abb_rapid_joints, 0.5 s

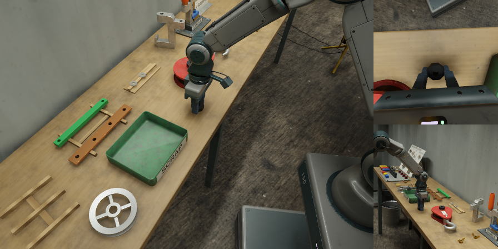R joints 54 39 28 103 -26 44 8, 490 -282 18, 0 -1 -100, 34 94 -1, 36. Torso joints 464. Camera 465 313 639, 7 -63 -77, -99 -12 1
MoveAbsJ [53.6,39.3,27.9,102.6,-26.2,44.3,7.8], vmax, fine, tool0;
g_MoveTo 36.3;
Set_torso [464.1];

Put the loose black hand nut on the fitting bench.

MoveAbsJ [53.6,39.4,27.8,102.8,-26.3,43.9,7.8], vmax, fine, tool0;
g_MoveTo 50.3;
